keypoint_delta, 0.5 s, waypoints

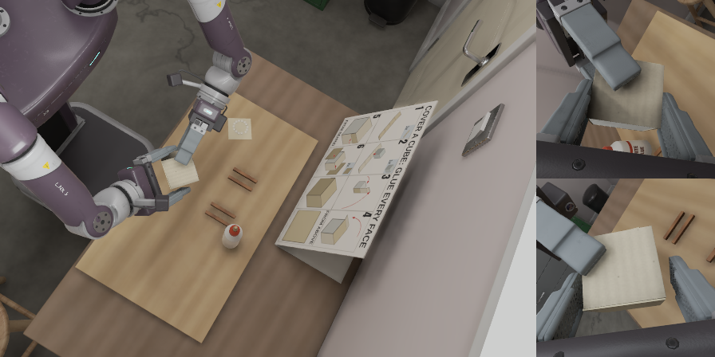R -47 935 335, 61 50 61, 35 52 -78, 83. L -34 927 369, -41 46 -79, -6 85 53, 63. Base. Camera 1136, 15 93 33, 99 -16 0

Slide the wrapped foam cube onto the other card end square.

R507505506497497505501501498 L501500499500493495499509505 B500500500
